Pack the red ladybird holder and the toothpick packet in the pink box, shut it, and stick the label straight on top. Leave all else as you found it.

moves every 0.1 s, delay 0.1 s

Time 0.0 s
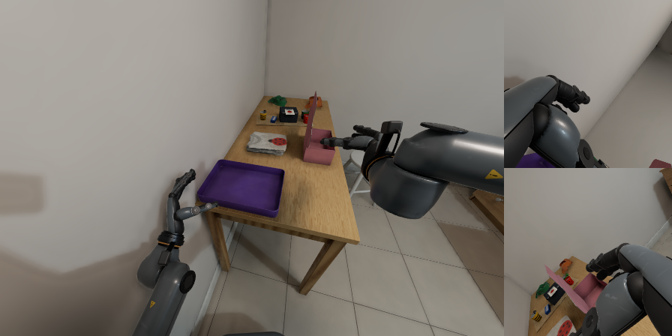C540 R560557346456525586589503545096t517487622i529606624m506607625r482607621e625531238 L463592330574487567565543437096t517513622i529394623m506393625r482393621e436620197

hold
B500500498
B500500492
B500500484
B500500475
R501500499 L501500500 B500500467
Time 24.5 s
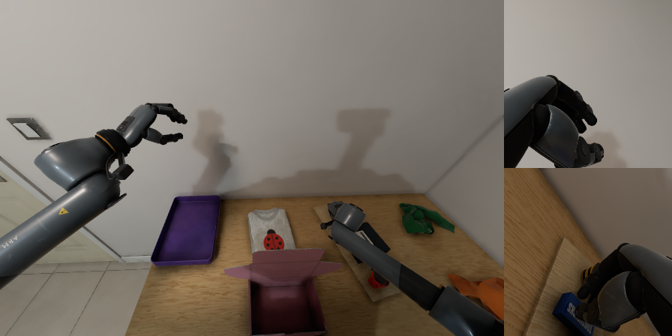C540 R594666353535594500500500600001t517537624i524557625m506553625r487540567e610602247 L450553351549555568483582445024t516474624i525433625m506433624r486432621e377580236

R501501499
R503508499t500505498i500498499m500497499r500500499
R506515500t501509497i500496498m500496498r500500497
R506517500t501511496i500495498m500495497
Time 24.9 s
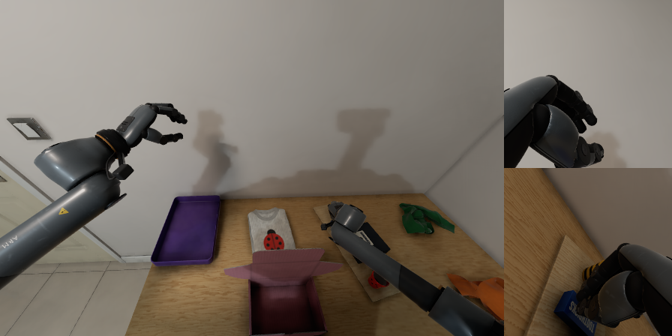C540 R595669352535594500500500600000t517541623i524553624m506551624r487540566e610602247 L450553351549555568483582445024t516474624i525433625m506433624r486432621e377580236

R505516499t500503499i500499500m500499499r500500497
R505516497t501503499r500500497
Rt501503499i500502501r500500497
Rr500501498
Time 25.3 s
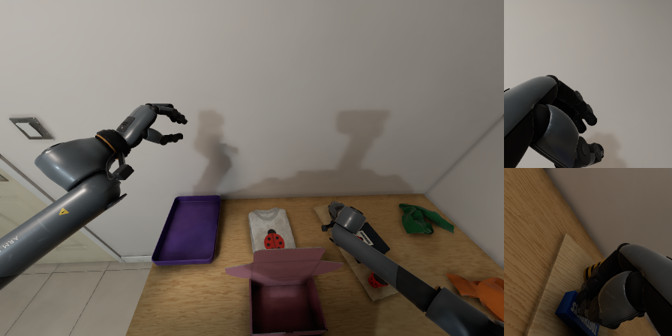C540 R597670354535594502500498600000t516540624i524550623m506550624r487540562e610603248 L450553351549555568483582446024t516474624i525433625m506433624r486432621e378580237

Ri500503502
Ri500504502
R504514496t501508497i500502501m500498499
R501506496t502511496i500501500m500496498r500501498e503497500
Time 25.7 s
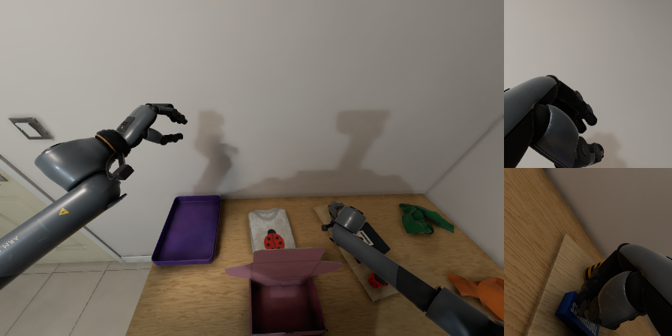C540 R596670354534594502500498600000t516539624i524549623m506550624r487541561e610603248 L450553351549555568483582446024t516474624i525433625m506433624r486432621e378580237

R497495496t502511496
R492480498t502510497i500497499m500497499r500501497
R488463498
R488456494500500500500r500501498
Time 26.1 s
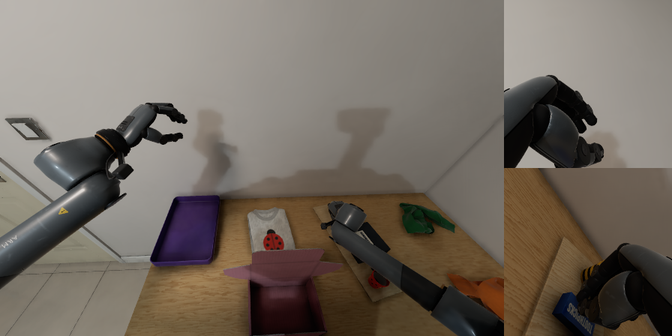C541 R593664352534594500500500600000t516542623i524552624m506550624r487542558e610601246 L450553351548555568483582445024t516474624i525433625m506433624r486432621e377580235

R492455490t501506498i500498499m500498499r500501498
R497457486t501502499i500500501m500499500r500500499
R500458484i500500501r500499502e515478491
R501460484i500499500r500498503
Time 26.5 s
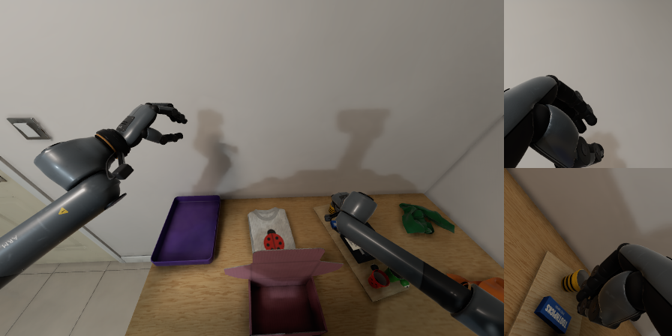C540 R591645347534594500500500600000t517541623i524553625m506550624r486543557e616595244 L450553351549555568483582445024t516474624i525433625m506433624r486432621e377580236

R500463485t500503499i500499499m500499499r500499503
R499478490r500499502
Ri500499499
Rr500500501
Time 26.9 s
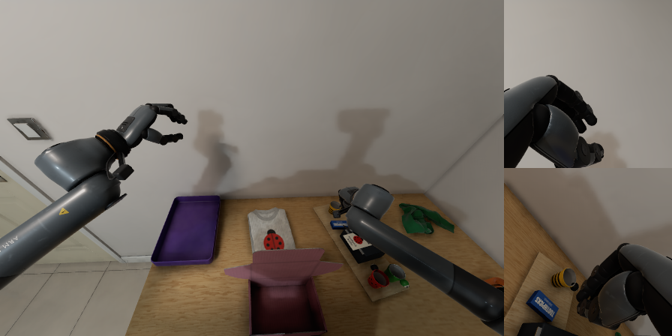C540 R591633343534594500500500600000t516541623i524553624m506550624r487541560e621588241 L450553351549555568483582445024t516474624i525433625m506433624r486432621e377580236

Rr500500501
Rm500499500
hold
R500504502500500501500t501501500i500501500m500502500r500500501
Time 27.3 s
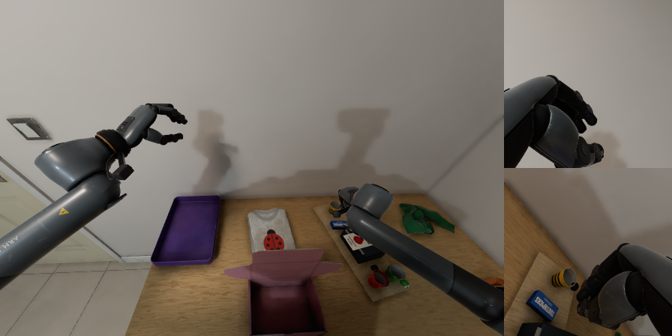C540 R591633342534594500500500600000t516541623i524553624m506550624r487541561e621588240 L450553351549555568483582445024t516474624i525433625m506433624r486432621e377580236

R500514506500500502500t500491501i501510501m500512501r500500503
R500521509500500503500t500479501i502518501m500522501r500499505
R500523510500500503500t500477500i502520500m500524500r500499505
R500522509500500503500t500483500i501515500
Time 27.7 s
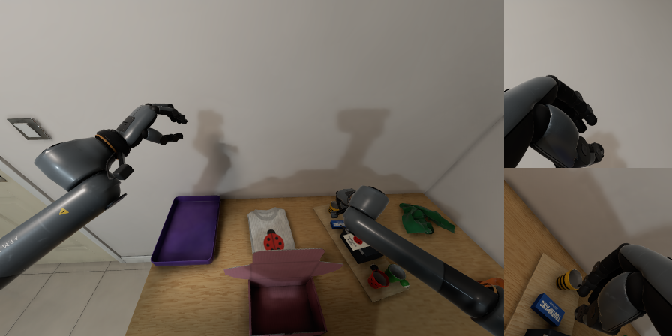C540 R591639345531595499500500600020t517529624i525565625m506565625r487540565e619590242 L450553351549555568483582445024t516474624i525433625m506433624r486432621e377580236

R500521509500500503500
R500522509500500504500
R500523509501500504500
R501523508501500503500i500501500
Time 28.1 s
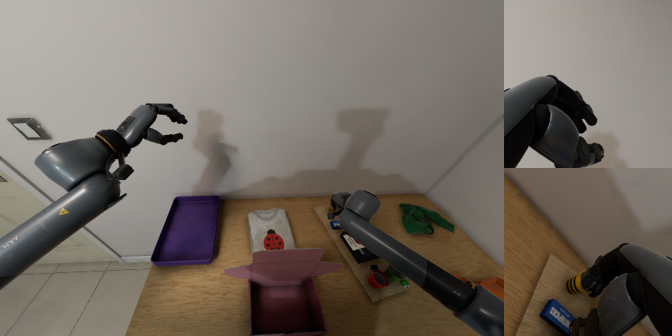C540 R590649349526597499500501600043t517517624i526576625m506577624r487540567e616595244 L450553351549555568483582445024t516474624i525433625m506433624r486432621e377580236

R502522507500500502500
R503523505500500502500
R504523503
R506522501
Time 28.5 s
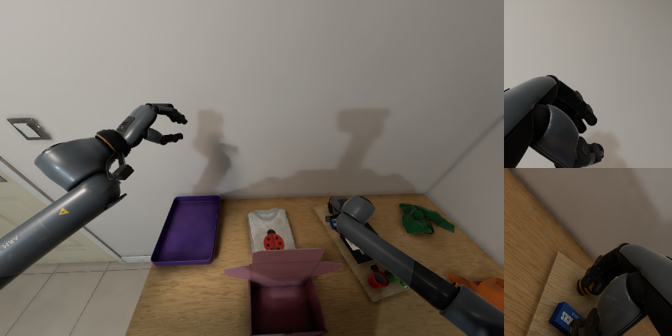C540 R591659352523597499500501600044t517516624i526577625m506577624r487540567e613599245 L450553351549555568483582445024t516474624i525433625m506433624r486432621e377580236

R507521501
R505516500
hold
hold
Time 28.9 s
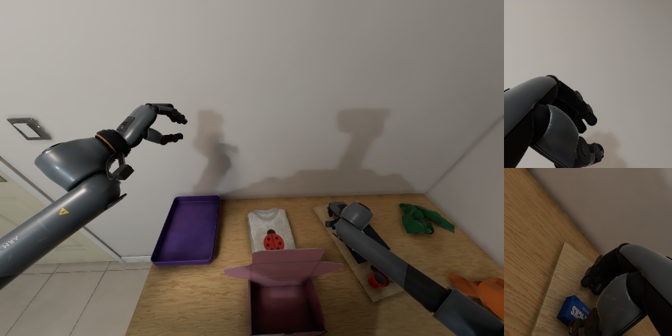C540 R593667352523597499500501600044t517516624i526577625m506577624r487540567e611601245 L450553351549555568483582445024t516474624i525433625m506433624r486432621e377580236

R500500500
hold
R500500500
R501504500
R503511499e500500501
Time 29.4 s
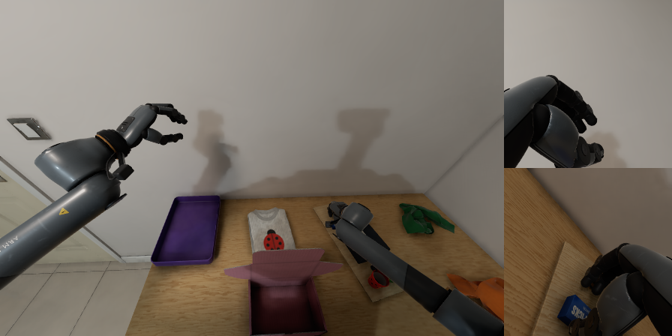C540 R593667353523597500500500600044t517516624i526577625m506577624r487540567e611602245 L450553351549555568483582445024t516474624i525433625m506433624r486432621e377580236

R505515499
R506516500
R504513500
hold
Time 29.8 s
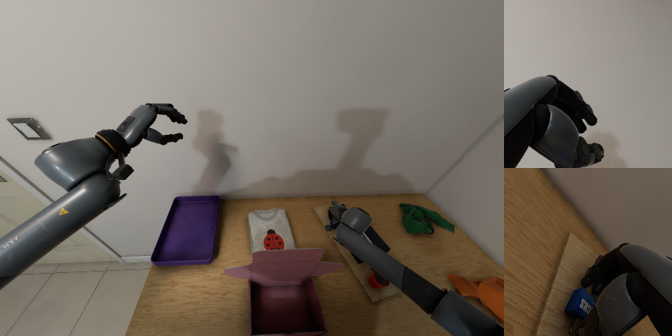C540 R595674352523597499500500600044t517516624i526577625m506577624r487540567e610602245 L450553351549555568483582445024t516474624i525433625m506433624r486432621e377580236

hold
hold
hold
hold
Rt500506500i500495500m500496500
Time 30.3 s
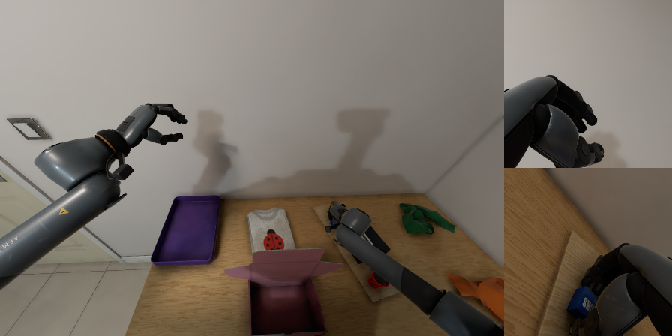C540 R596674352523597500500500600044t517516624i526577625m506577624r487540567e610603245 L450553351549555568483582445024t516474624i525433625m506433624r486432621e377580236

hold
Ri499495500m500496501
Rt500505500i499494500m500496501
Rt500504500i499494500m500495500
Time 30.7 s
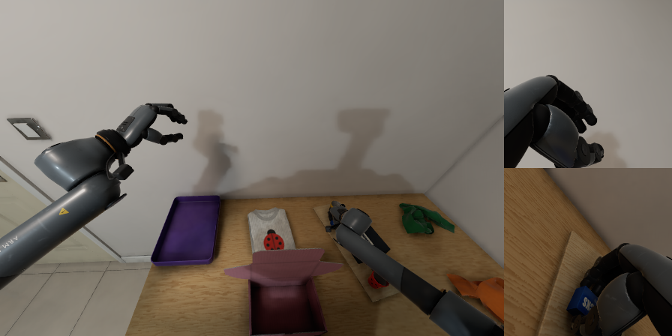C540 R596674352523597500500500600035t517522624i526573625m506573625r487540567e610603245 L450553351549555568483582445024t516474624i525433625m506433624r486432621e377580236

Rt500504500i499494500m500494500
Rt500502499i500498499m500499499
Rt501506499i500497499m500498499r500500499
Rt501511497i500496498m500497498r500500497
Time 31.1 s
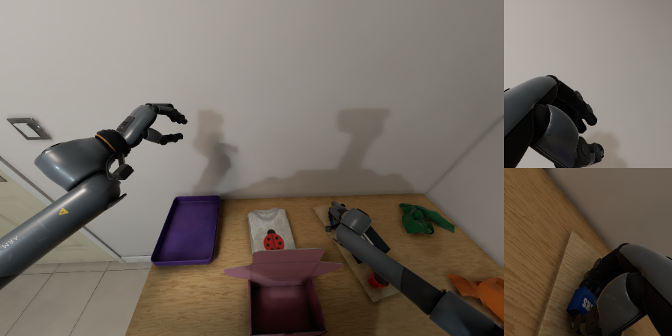C540 R596674352523597500500500600031t516522624i526570625m506570625r487540567e610603245 L450553351549555568483582445024t516474624i525433625m506433624r486432621e377580236

Rt501512498i500494499m500495499
Rr500500497
Rr500500497
Rm500495498r500500497
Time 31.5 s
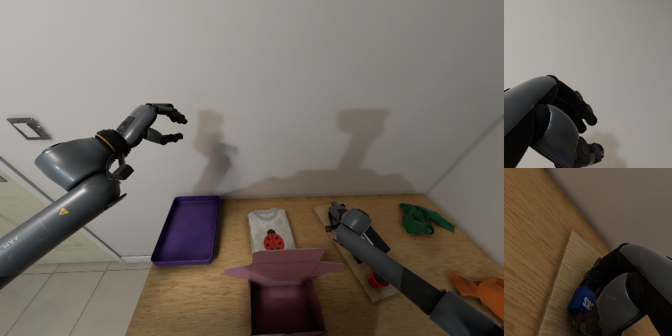C540 R596674352523597500500500600029t516524624i526570625m506570625r487540563e610603245 L450553351549555568483582445024t516474624i525433625m506433624r486432621e377580236

Rr500500497
hold
Rr500500497
R499495500
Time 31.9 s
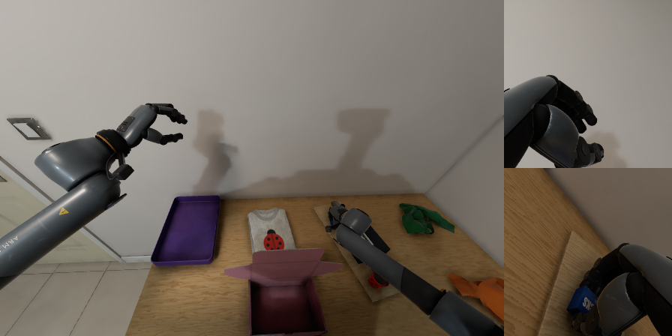C540 R596674352523597500500500600029t516524624i526570625m506570624r487540560e610603245 L450553351549555568483582445024t516474624i525433625m506433624r486432621e377580236

R496487500
R493476500r500501499
R489467499
R489460497
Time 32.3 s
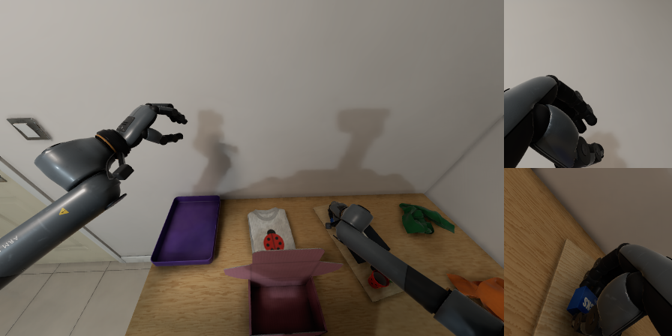C540 R593667352523597500500500600029t516524624i526570625m506570624r487541558e611601245 L450553351549555568483582445024t516474624i525433625m506433624r486432621e377580236

R491456493r500501499
R495454489
R498455485e516478490
R500457482e516476489
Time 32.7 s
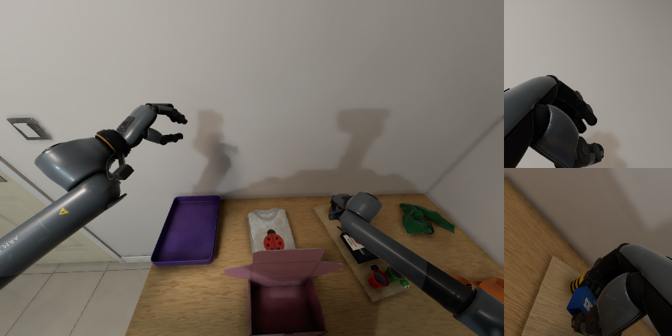C540 R590648349523597500500500600029t516524624i526570625m506570624r487542557e616595243 L450553351549555568483582445024t516474624i525433625m506433624r486432621e377580236

R500459482e514477488
R500470487
R500486495
R500497499
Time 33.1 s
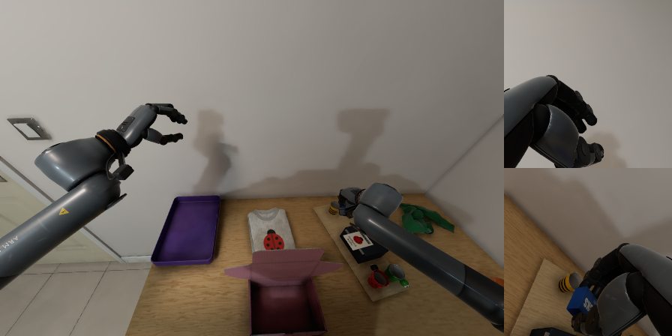C540 R590633342523597500500500600029t516524624i526570625m506570624r487542557e622586238 L450553351549555568483582446024t516474624i525433625m506433624r486432621e377580236

hold
hold
B497500501
R500500500 B489500503
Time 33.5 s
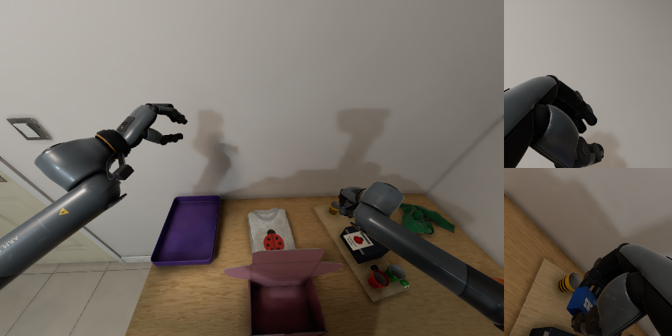C540 R590633342523597500500500600029t516524624i526570625m506570624r487542557e622586238 L450553351549555568483582445024t516474624i525433625m506433624r486432621e377580236

B477500506
B465500510
B454499513
B446499515
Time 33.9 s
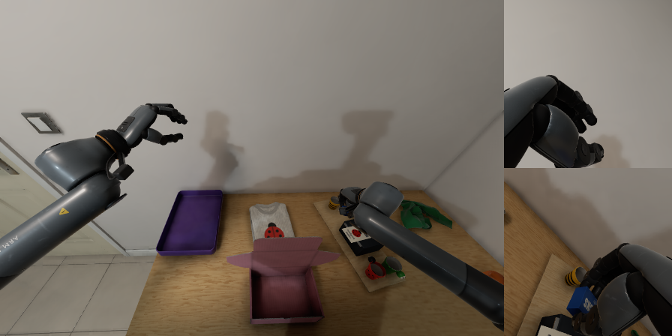C541 R590633342523597499500501600029t516524624i526570625m506570624r487542557e622586239 L450554350549555568483582445024t516474624i525433625m506433624r486432621e377580238

B439499515
B436499515
B436499516
B438499516
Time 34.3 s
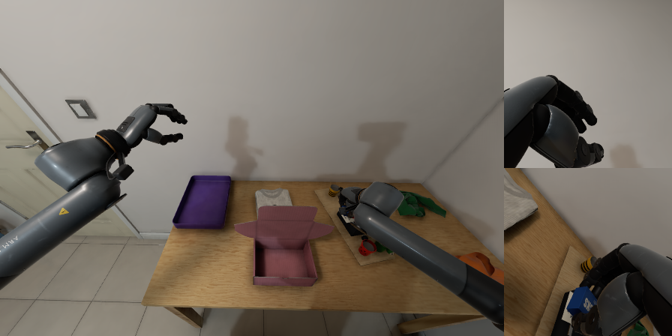C540 R590633342523597500500500600029t516524624i526570625m506570624r487542557e622586241 L450553351549555568483582445024t516474624i525433625m506433624r486432621e377580240

B441499514
B448499513
B457499510
B467500508
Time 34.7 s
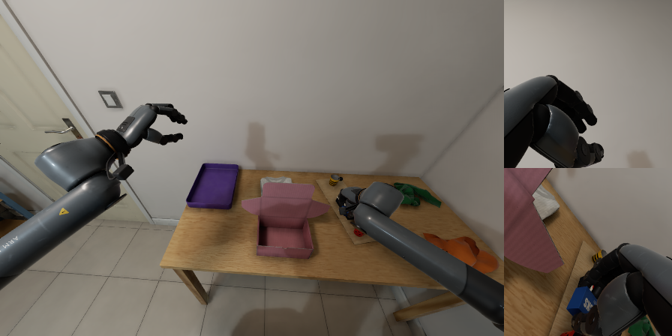C540 R590633343523597500500500600029t516524624i526570625m506570624r487542557e622586241 L450553351549555568483582446024t516474624i525433625m506433624r486432621e377580240

B479500504
B491500502
hold
Rt501511497m500496499r500501499
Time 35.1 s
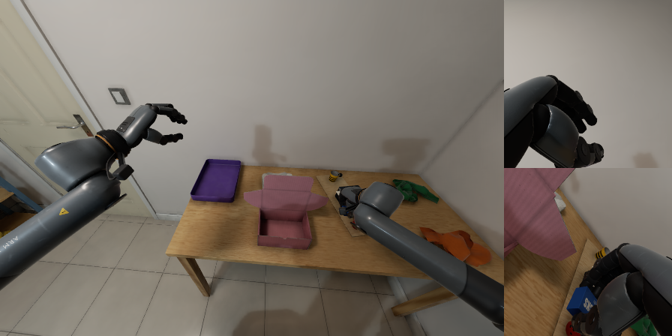C540 R590633343523597500500500600029t516524624i526570625m506570624r487542557e622586239 L450553351548555568483582446024t516474624i525433625m506433624r486432621e377581237

hold
hold
hold
hold
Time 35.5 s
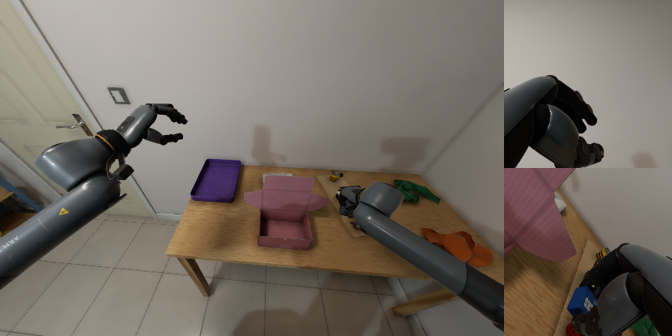C540 R590633342523597500500500600029t516524623i526570625m506570624r486543556e622586238 L450553351549555568483582445024t516474624i525433625m506433624r486432621e377580236

hold
hold
hold
R483505495501491499500
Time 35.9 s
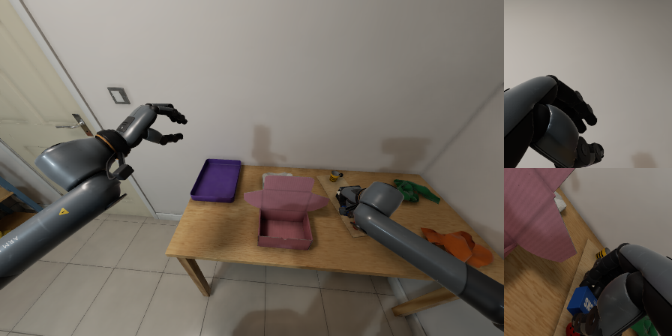C540 R590633342523597499500500600029t516524623i526570625m506570624r486543556e622586238 L450553351549555568483582445024t516474624i525433625m506433624r486432621e377580235

R464512491502481498500
R452517490503477499500
R447518493503477501500
R444519500502480503500
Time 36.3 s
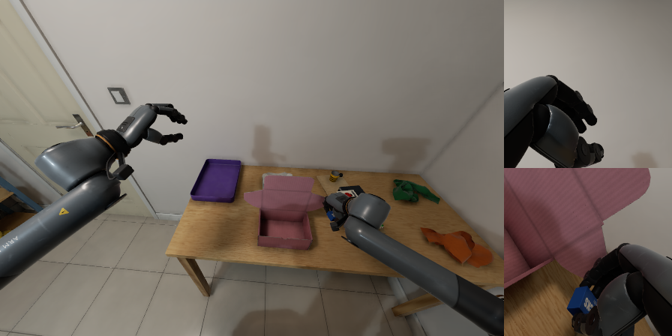C540 R574639339523597509474498596029t516524623i526570625m506570625r486543556e621588237 L450553351549555568483582445024t516474624i525433625m506433624r486432621e377580236

R444520506500485504500
R446520509499487503500
R450518509498487500500
R458515508498488498500
